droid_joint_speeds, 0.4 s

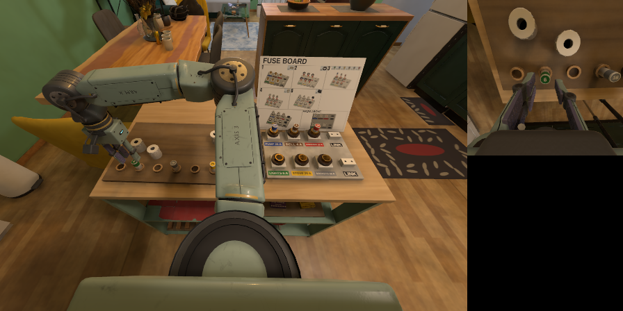R joints 5 106 -88 103 -73 88 -78, 550 369 94, 0 0 -100, -6 -100 0, 36. Torso joints 597. Base. Head 1 53. Camera 230 1 537, 60 1 -80, 1 -100 0

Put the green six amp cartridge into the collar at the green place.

[-0.01, -0.08, -0.09, 0.03, -0.10, -0.08, 0.02, 0.70, 0.000, 0.000, 0.000, 0.000, 0.00, 0.00]
